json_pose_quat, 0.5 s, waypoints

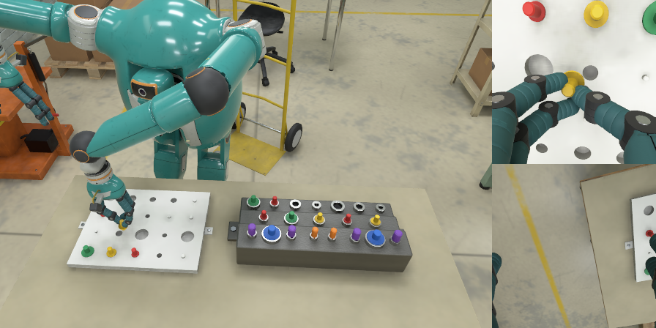R 340 -286 276, 0 0 -100, 0 100 0, 126, tips 0 -75 146, 12 74 147, -12 74 147. L 456 0 70, 5 11 -99, 18 -98 -10, 0, tips 0 6 145, 12 -14 147, -12 -2 143. Base. Camera 960 457 830, -71 -17 -69, -23 97 0
{"right": {"position": [0.340, -0.286, 0.276], "rotation": [0.001, 0.000, 1.000, 0.001], "gripper": 0.126, "thumb": [0.000, -0.075, 0.146], "index": [0.012, 0.074, 0.147], "middle": [-0.012, 0.074, 0.147]}, "left": {"position": [0.456, 0.000, 0.070], "rotation": [0.051, -0.994, -0.087, -0.030], "gripper": 0.000, "thumb": [0.000, 0.006, 0.145], "index": [0.012, -0.014, 0.147], "middle": [-0.012, -0.002, 0.143]}, "base": [0.000, 0.000, 0.000]}

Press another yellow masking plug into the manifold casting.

{"right": {"position": [0.340, -0.285, 0.276], "rotation": [0.001, 0.000, 1.000, 0.000]}, "left": {"position": [0.396, 0.175, 0.108], "rotation": [0.051, -0.995, -0.087, -0.029], "thumb": [0.000, -0.006, 0.139], "index": [0.012, 0.003, 0.141], "middle": [-0.012, 0.002, 0.141]}}
